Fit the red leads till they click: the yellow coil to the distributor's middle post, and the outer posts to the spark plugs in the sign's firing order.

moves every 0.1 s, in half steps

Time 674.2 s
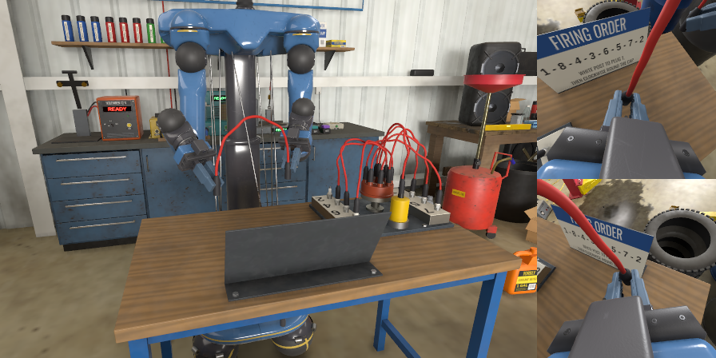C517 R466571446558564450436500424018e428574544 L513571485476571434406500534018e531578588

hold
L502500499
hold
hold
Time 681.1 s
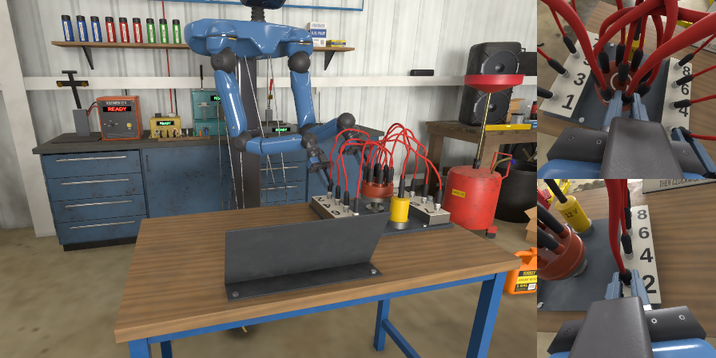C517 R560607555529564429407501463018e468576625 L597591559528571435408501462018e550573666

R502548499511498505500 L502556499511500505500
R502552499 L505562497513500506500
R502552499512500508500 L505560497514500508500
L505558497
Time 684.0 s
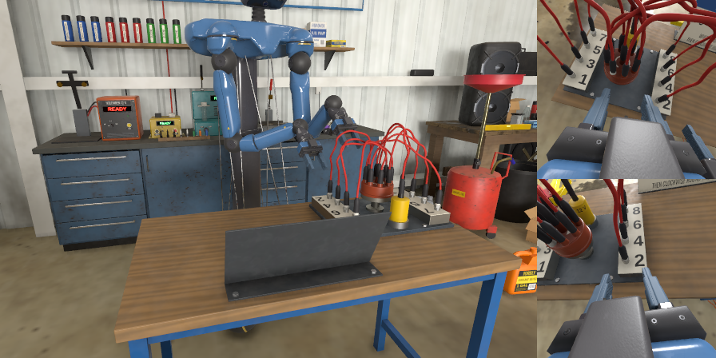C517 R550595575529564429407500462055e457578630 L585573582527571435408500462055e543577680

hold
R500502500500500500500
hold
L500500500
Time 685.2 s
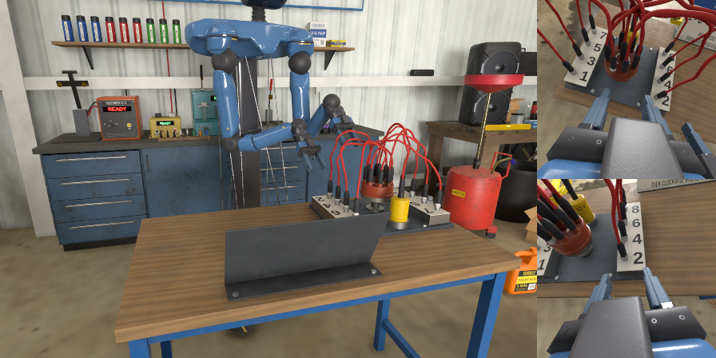C517 R549595576529564429407500462055e456578630 L584573583527571435408500462055e543577681

hold
hold
hold
hold
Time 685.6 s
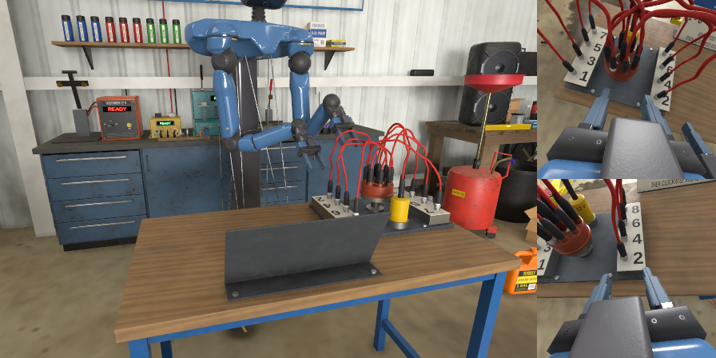C517 R549595576529564429407500462055e456578630 L584573583527571435408500462055e543577681

hold
hold
hold
hold
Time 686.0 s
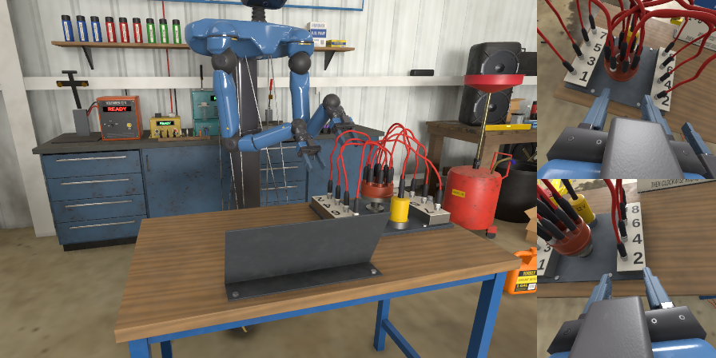C517 R549595576529564429407500462055e456578630 L584573583527571435408500462055e543577681

done
